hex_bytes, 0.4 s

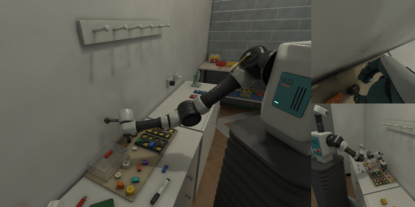R -186 604 782, 0 100 0, -9 0 100, 29, tips 15 25 125, 24 69 126, 6 69 126, -10 40 66, -22 39 60. Base. Camera 1487, -1 45 89, 100 3 0

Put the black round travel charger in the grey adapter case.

7F88019128017FD839AEA8017F280080080E800800800800800800800800800800800800800
